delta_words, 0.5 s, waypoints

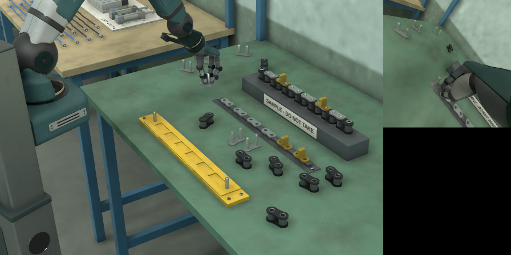R 9 859 1788, -2 100 -6, 76 5 65, 2, tips 15 38 124, 21 55 125, 4 55 125. Base. Camera 950, -2 50 87, 100 5 0

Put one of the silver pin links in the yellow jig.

R left 64 up 9 near 79 tipnear 2 cw 1 tipleft 1 close 2t501506498i500496499m500498499 B500500500
